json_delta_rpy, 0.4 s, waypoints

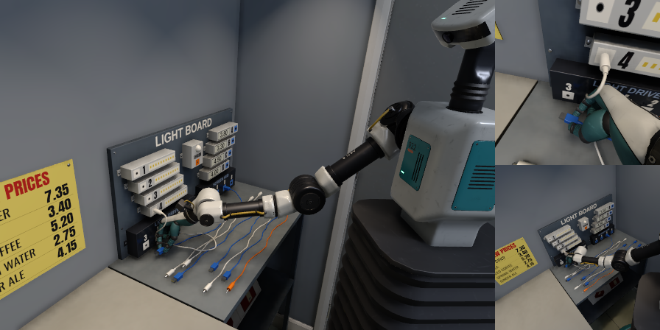R 690 -246 29, 29 37 -88, 78 -63 -2, 2, tips 16 34 125, 16 59 126, 6 44 65, -10 41 57, -21 41 52. Base. Camera 512 654 701, -8 -92 -38, -100 6 6

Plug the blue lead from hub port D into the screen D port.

{"arm": {"position": {"x": -0.5, "y": 0.5, "z": 6.1}, "grip": 0.00, "thumb": {"thumb_x": 0.4, "thumb_y": 16.0, "thumb_z": -5.0}, "index": {"index_x": 1.5, "index_y": -15.1, "index_z": -5.1}, "middle": {"middle_x": 0.0, "middle_y": 0.5, "middle_z": -2.4}, "ring": {"ring_x": 0.0, "ring_y": 0.5, "ring_z": -0.8}, "little": {"little_x": 0.2, "little_y": 0.5, "little_z": -0.8}}, "base": {"forward": 0.2, "left": -0.3, "turn_left": 0.0}}
